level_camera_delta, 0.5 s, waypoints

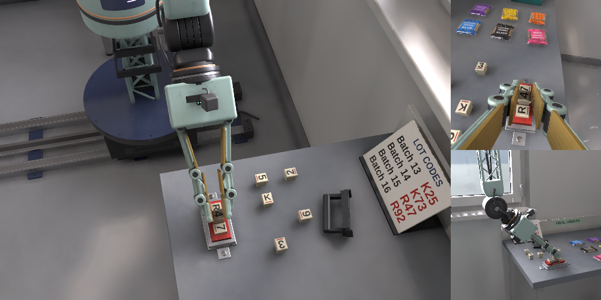R -11 766 382, 16 67 -73, -98 0 -21, 23. Camera 836, 1 83 56, 100 -1 0

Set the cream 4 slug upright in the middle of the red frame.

R500513500500500500494
